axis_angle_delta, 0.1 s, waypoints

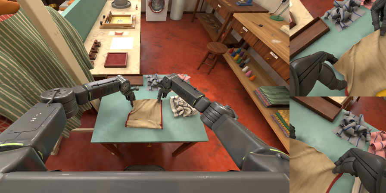R 556 -97 843, -52 23 -82, 84 -4 -54, 0, tips 12 34 106, 20 41 105, 6 41 107, -8 36 47, -18 35 43. L 536 79 843, -52 -17 -84, -85 5 52, 50, tips 13 -10 104, 20 -72 105, 6 -72 105, -8 -34 55, -18 -33 50. Base. Head 0 54. Camera 128 0 1499, 58 0 -82, 0 -100 0

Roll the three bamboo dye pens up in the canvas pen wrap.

right position: 0.0 0.0 0.0; thumb: 0.1 1.7 -0.5; index: -0.3 -0.8 -0.3; middle: -0.1 -0.9 -0.4; ring: 0.0 0.0 0.0; little: 0.1 -0.1 0.1
left position: 0.4 0.0 -0.1; rotation: 0.24 0.97 -0.01 1.2; gripper: 4.1; thumb: 0.0 -0.4 0.0; index: 0.0 0.6 0.0; middle: 0.0 0.5 0.0; ring: 0.0 0.0 0.1; little: 0.0 0.0 0.0
base: 0.0 0.0 0.0
head: 0.1 0.0
